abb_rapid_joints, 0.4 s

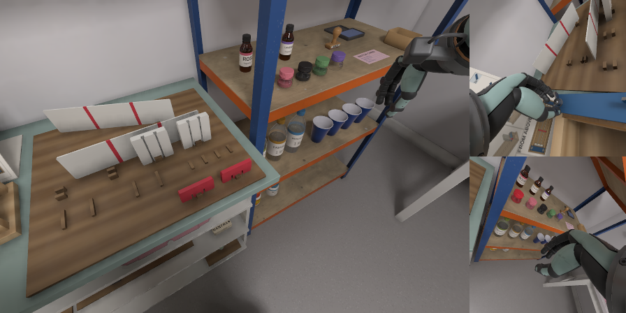R joints 129 92 -96 126 111 -91 99, 463 -262 251, 0 0 -100, 98 -18 0, 21, tips 13 22 105, 20 56 105, 6 56 105. L joints -20 90 33 87 125 -70 -4, 424 580 120, 0 -1 -100, -98 20 0, 21, tips 14 -22 105, 20 -56 105, 5 -56 105. Torso joints 210. Base. Head 0 40. Camera 162 1 468, 65 0 -76, 0 -100 0
T_ROB_R: MoveAbsJ [128.6,92.4,-96.1,126.2,111.2,-90.5,98.6], vmax, fine, tool0;
T_ROB_R: g_MoveTo 21.0;
T_ROB_R: Set_thumb [13.0,22.4,104.8];
T_ROB_R: Set_index [20.2,55.9,105.4];
T_ROB_R: Set_middle [5.5,56.3,105.4];
T_ROB_L: MoveAbsJ [-20.5,90.2,32.8,87.1,125.1,-69.9,-3.6], vmax, fine, tool0;
T_ROB_L: g_MoveTo 21.1;
T_ROB_L: Set_thumb [13.9,-22.1,104.7];
T_ROB_L: Set_index [20.3,-55.8,105.4];
T_ROB_L: Set_middle [5.4,-55.7,105.1];
Set_torso [210.3];
Set_base [0.0,0.0,0.0];
Set_head [0.0,40.1];

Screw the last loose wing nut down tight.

T_ROB_R: Set_thumb [13.3,21.7,104.9];
T_ROB_R: Set_index [19.9,55.6,105.3];
T_ROB_R: Set_middle [5.7,56.6,105.4];
T_ROB_L: MoveAbsJ [-21.3,91.1,36.3,86.5,126.5,-73.2,-1.7], vmax, fine, tool0;
T_ROB_L: g_MoveTo 22.8;
T_ROB_L: Set_thumb [11.5,-21.5,104.8];
T_ROB_L: Set_index [20.2,-55.7,105.2];
T_ROB_L: Set_middle [5.0,-56.6,105.0];
Set_base [0.0,0.1,0.0];
Set_head [-0.1,40.0];
